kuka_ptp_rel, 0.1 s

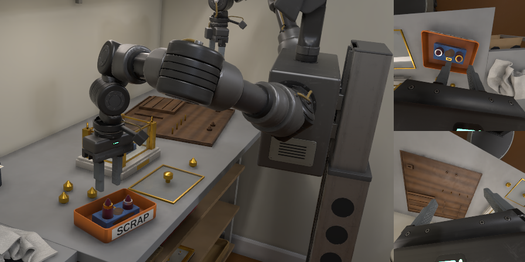R joints 156 41 -119 128 -75 48 143, 366 -285 1082, 0 0 -100, -46 89 0, 110. L joints 136 58 -134 113 -79 20 113, 442 447 921, 0 0 -100, 43 90 0, 38. Torso joints 605. Base. Camera 40 1338 1423, 21 -91 -35, -96 -25 8

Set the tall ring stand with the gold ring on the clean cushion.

R: PTP_REL {A1 -0.07, A2 -0.12, A3 0.02, A4 -0.06, A5 0.04, A6 -0.01, A7 0.06}
L: PTP_REL {A1 -1.83, A2 0.51, A3 0.02, A4 0.49, A5 1.30, A6 -1.86, A7 0.51}
